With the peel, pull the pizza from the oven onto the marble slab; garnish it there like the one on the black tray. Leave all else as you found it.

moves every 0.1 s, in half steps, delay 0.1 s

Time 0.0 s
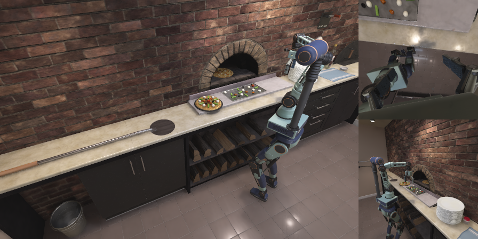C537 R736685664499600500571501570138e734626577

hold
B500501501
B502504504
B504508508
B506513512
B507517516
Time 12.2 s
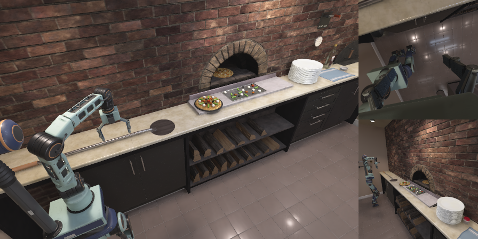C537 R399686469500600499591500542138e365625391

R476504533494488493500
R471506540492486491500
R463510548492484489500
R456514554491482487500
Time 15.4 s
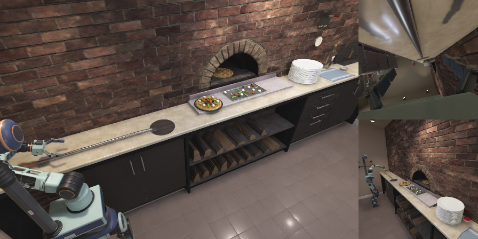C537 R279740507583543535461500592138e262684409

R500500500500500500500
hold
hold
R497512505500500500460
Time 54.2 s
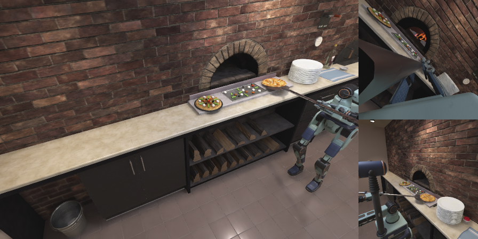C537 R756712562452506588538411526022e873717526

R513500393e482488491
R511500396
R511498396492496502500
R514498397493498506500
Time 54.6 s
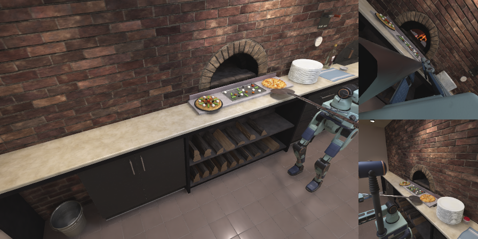C537 R758712540453505588538411526022e866716523

R513498395493498507500
R512500398496498511500
R510502406499498515500
R501510436508496519500
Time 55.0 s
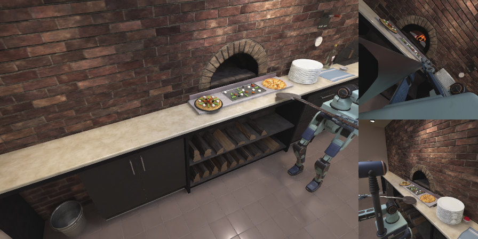C537 R761712517454502589545414525021e851716519

R490520469512490520500
R471522506513480516500e533560512
R455522532507472507500
R449518549502470502500
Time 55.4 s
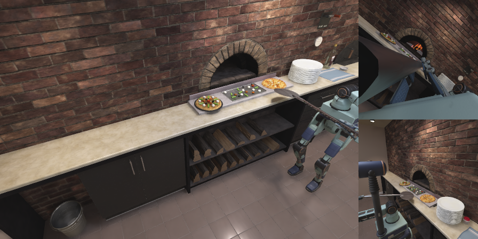C537 R756716512446483582553417518022e856730522

R452518553498476500500
R462512546498486500500e531508512
R474510534498496498500e510486500
R486506519e494480493
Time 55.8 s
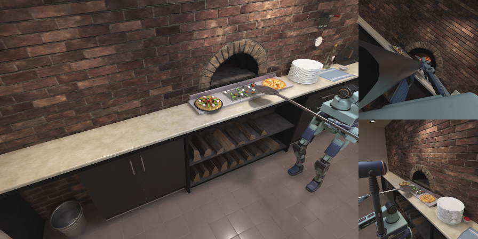C537 R747719522430478568550417524021e868735527

Re490482492
hold
R500496502489496496500
hold
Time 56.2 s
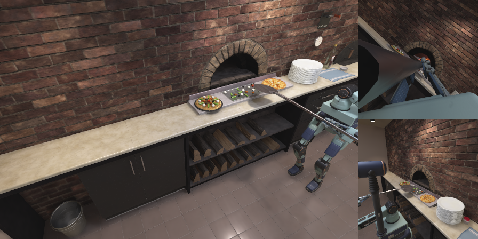C537 R746720523432479570551417523021e866734526

R502496502491498498500
hold
B502500500
R498496502493502497500 B506501500
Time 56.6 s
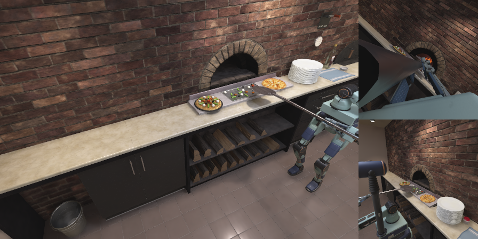C537 R746720523431480570550417526021e866734526

B511501500
B516501500
R500498502 B520501500
B524502499
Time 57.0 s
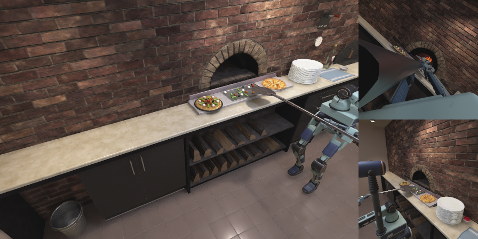C537 R741720521431480570550417526021e861734523

B528503499
B533503499
B537503500
B540503500
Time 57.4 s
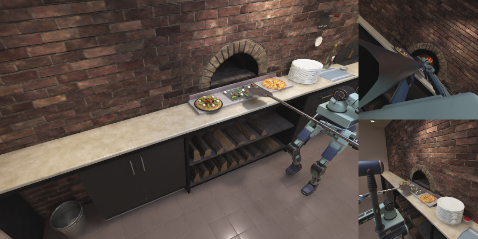C537 R729720515431480570550417525021e848734516

B543504499
B548504499
B552505499
B554505499
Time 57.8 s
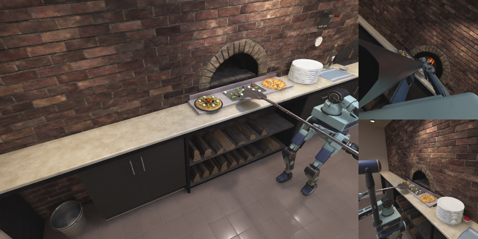C537 R712720506431480570550417526021e830734506

B557505499
B560505499
B562505499
B565506499
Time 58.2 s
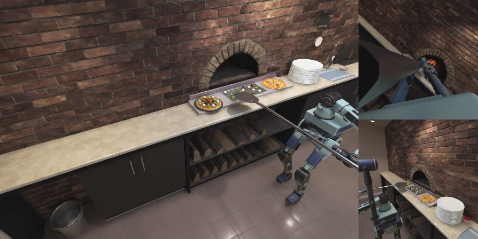C537 R689720494432480570550417525021e807734493

B567506499
B569506499
B570506499
B572506499
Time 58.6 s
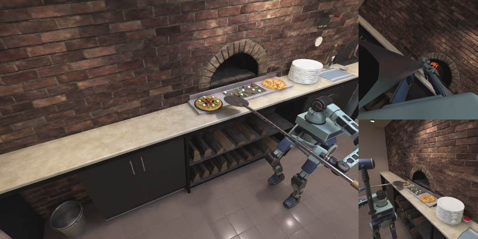C537 R663720480432480571550417525021e780734479

B574506499
B574506499
B574506499
B575507499
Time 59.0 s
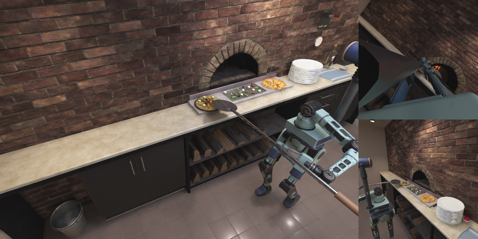C537 R634720465432480571550417525021e751734463

B575507499
B574506499
B573506499
B574506499
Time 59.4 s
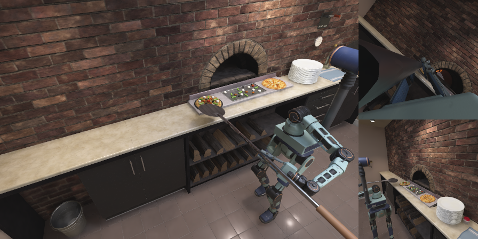C537 R605720450433480571550417525021e722734448

B572506499
B570506499
B568506499
B567506499
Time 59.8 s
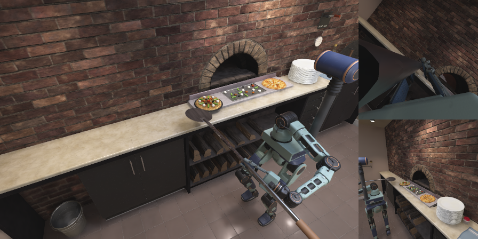C537 R576720435433480572551417524021e693734433

B565506499
B563505499
B561505499
B557505499
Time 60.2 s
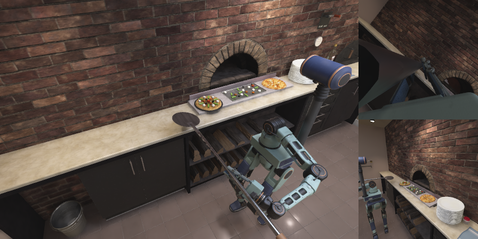C537 R551720422433480571550417524021e668734420

B555505499
B551504499
B548504499
B544504500
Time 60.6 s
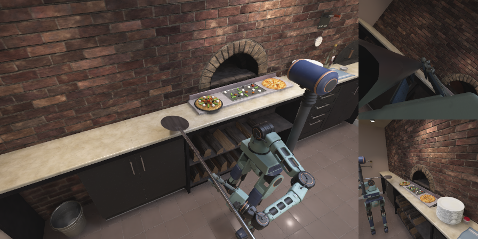C537 R529720412433480572551417524021e648734410

B541504500
B537503499
B533503499
B529502500
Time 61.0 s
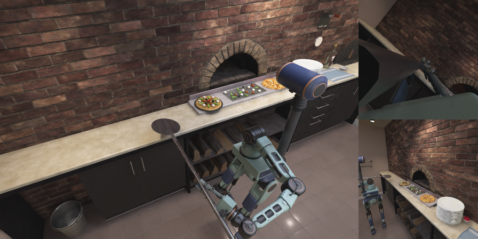C537 R513720404433480572551417524021e633734402

B525502500
B520502500
B516502500
B512501500
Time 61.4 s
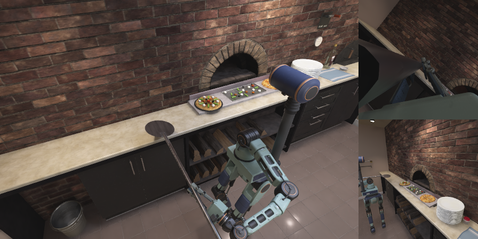C537 R504720399433480572551417524021e625734398

B507500499
B503500499
B505501495
B513503486
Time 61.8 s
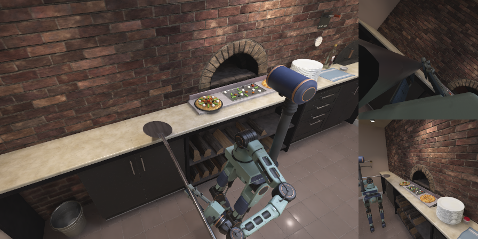C537 R502720398434480572551417524021e622734396

B523506475
B532508465
R498498502493504497500 B540509456
B548510447
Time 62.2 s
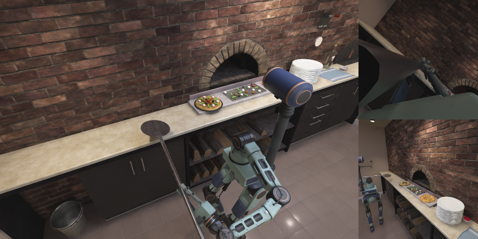C537 R486720400440480577553417520021e602734387

B554511441
B559512435
B563513430
B565513428
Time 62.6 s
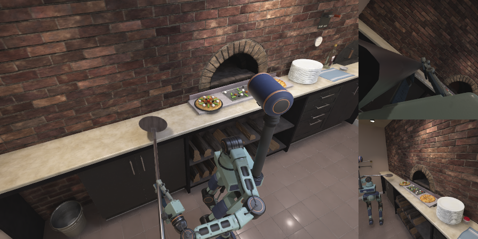C537 R451720410455481587555417510021e562733375

B567513427
B567512427
R500496502494498499500 B565512428
B562512431
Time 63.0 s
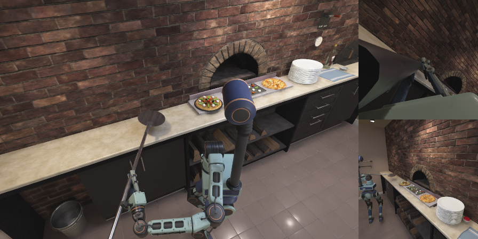C537 R413720431476480595556417497021e513733372

B558512436
B553511442
R502496500494498501500 B546510450
B539508457
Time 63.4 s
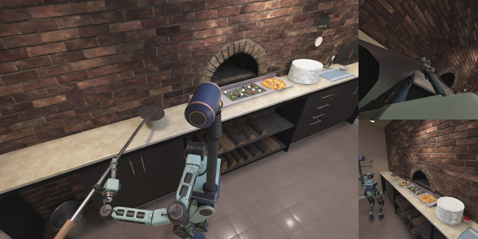C537 R385720454495480598554417486021e473733377

B530507466
B521505476
B511503487
B504501495
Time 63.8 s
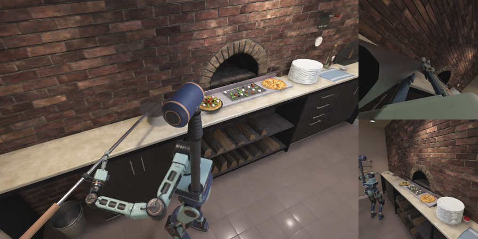C537 R373720468504480598552417481021e457733382

B501503497
B503506493
B506510487
B509514482
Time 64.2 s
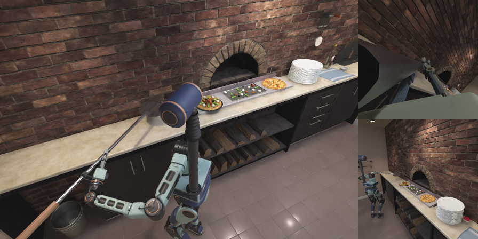C537 R372720468503480598552417482021e455734380

R501498504495506503500 B511517478
R500496502495502505500 B513520475
B514523471
R500496498493496504500 B516526466
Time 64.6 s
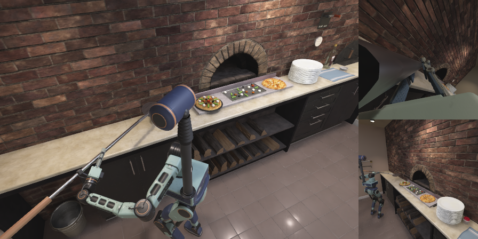C537 R365720473513480597551417476021e440733379

B518528463
B519530461
B521532458
B522534456
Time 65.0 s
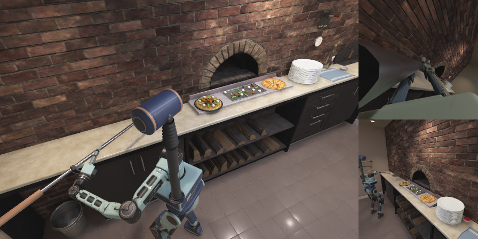C537 R355720480523481595548417472021e418733379

B523535454
R502496500497498505500 B523536452
B524537451
B524537451
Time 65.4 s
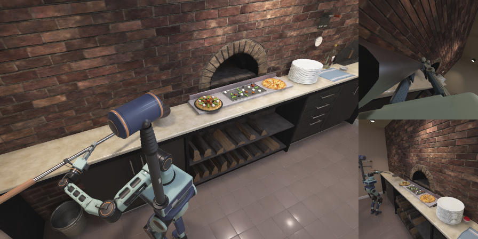C537 R344720491536480591544417465021e392734381

B525538451
B524537452
B524536452
B523535453
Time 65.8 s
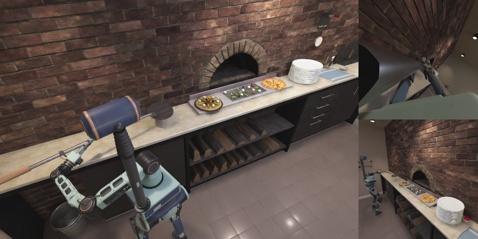C537 R335720504550480584537417458021e365733389

B522535454
B521533456
B520531459
B518528463
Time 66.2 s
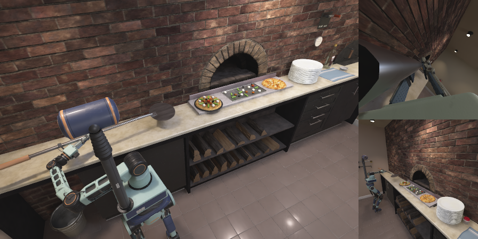C537 R328720517561480577531417454021e343733399

B516526466
B515524470
R504496499497498507500 B513521473
R502498500 B511518477
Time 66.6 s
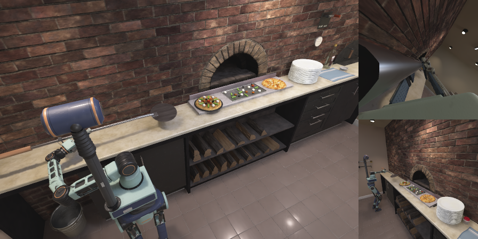C537 R324720527568480571527417451021e328734407

R504496499 B509514481
B507511486
B504508490
B502504495
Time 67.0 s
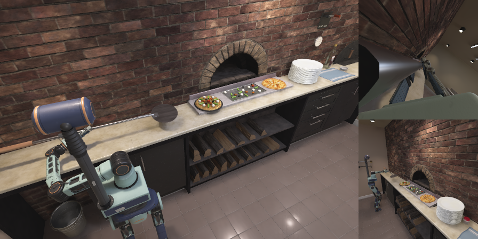C537 R322720533572480567524417450021e320733412

hold
hold
hold
hold
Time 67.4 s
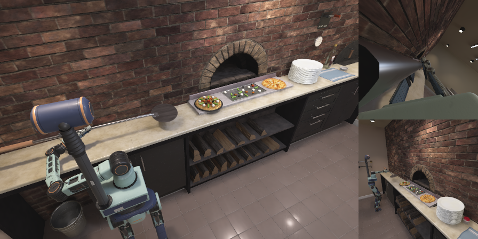C537 R322720533572480567524417450021e320734412

hold
R500496498495500503500
R497496495494498499500
R491496487493498493500
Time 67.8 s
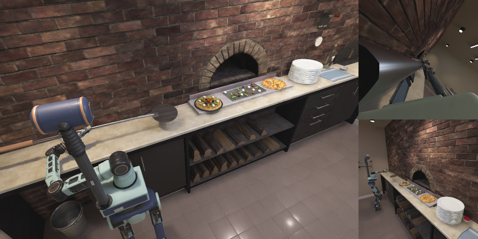C537 R322720533572480567523416451021e321733411

R484500481492498489500
R476510472491500484500e509504482
R471520469488498480500e508496478
R479534476478498482500e503482477
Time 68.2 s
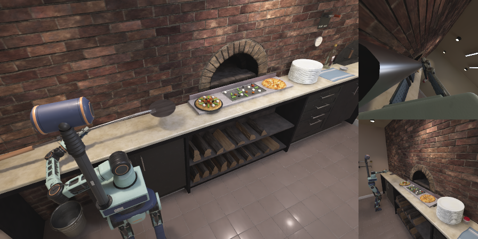C537 R317722528567472568509411455021e323736408

R489546486469500488500e498466480
R499552494463506497500e492456491
R500550498461506500500e489454498
R502554502461502498500e489456498
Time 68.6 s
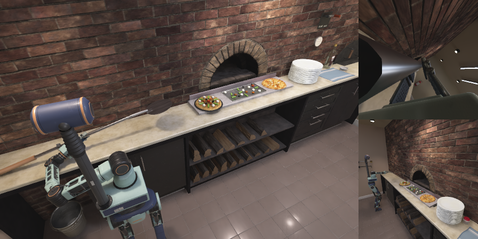C537 R315733525565479573496403475021e322731405

R502554500463500497506e493458495
R500552500463498497500e495460495
R500546498464496495500e493454497
R500532498466496493500e494450499
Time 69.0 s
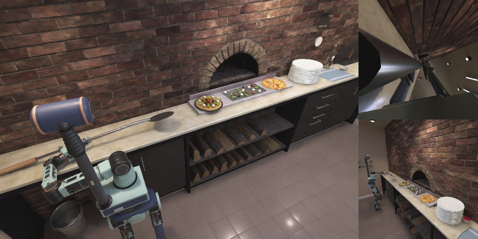C537 R315745526565498576492400503022e321722405

R502520500465496491500e494450501
R502512500465496489500e493448506
R502514498467498486500
R500516498467498486500e490454522
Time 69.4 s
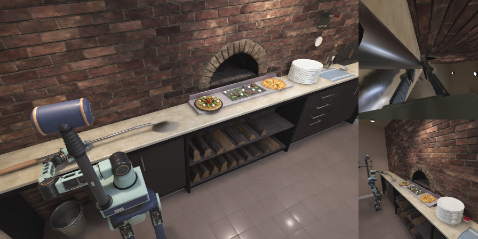C537 R315750525563513576485405529022e320711405

R500520500464500485500e490452531
R498514502467500480500e491456535
R500504500467502480500
R500498500466502482500
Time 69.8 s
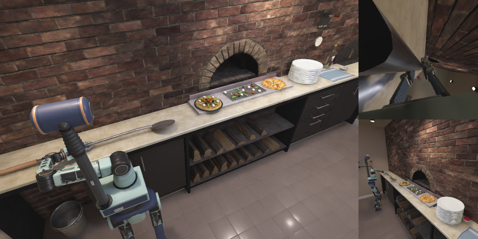C537 R315753525566524571474418551022e319701412

R500498498466500482500
R501500496466500484500
R500500498468502484500
R500500500468502482500
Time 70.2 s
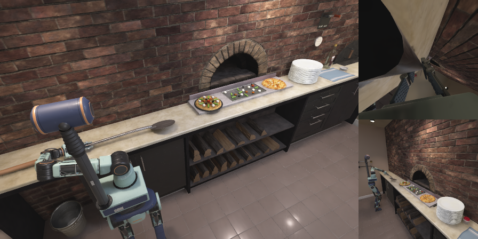C537 R315753525570535563468437571022e318692421

R500502500466500482500
R500506500466500484500
R500504498466500484500
R500504498466500484500e496498542
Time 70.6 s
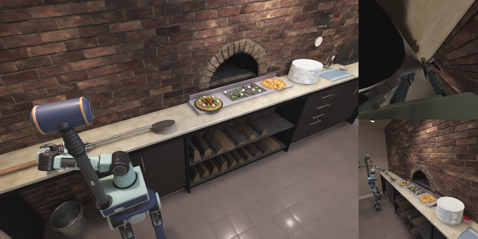C537 R315754525575542552463461585022e317688431

R500502500466500484500
R500506498468500484500
R502508500471498486510
R502508500475498489504
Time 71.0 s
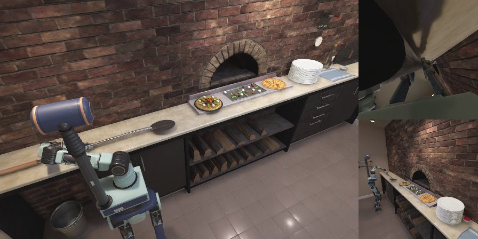C537 R315755524579546540461488591022e317688440

R500504502482500493500
R500504500491500496500
R500502500
hold
